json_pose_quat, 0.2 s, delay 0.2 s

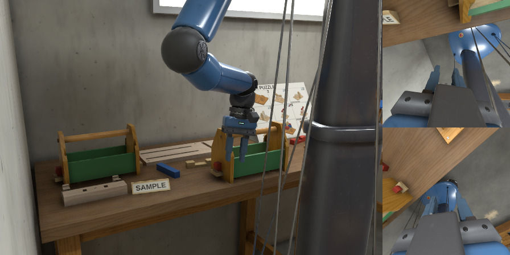R 291 -223 157, 14 1 -99, -13 -99 -3, 46. L 86 212 132, -13 12 -98, -2 -99 -12, 32. Base. Camera -817 426 457, 97 -9 -24, -9 -100 0
{"right": {"position": [0.291, -0.223, 0.157], "rotation": [0.011, -0.995, 0.067, -0.070], "gripper": 0.046}, "left": {"position": [0.086, 0.212, 0.132], "rotation": [0.059, -0.996, 0.007, 0.067], "gripper": 0.032}, "base": [0.000, 0.000, 0.000]}

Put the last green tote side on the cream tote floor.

{"right": {"position": [0.292, -0.222, 0.157]}, "left": {"position": [0.068, 0.228, 0.131], "rotation": [0.082, -0.992, -0.077, 0.055]}}
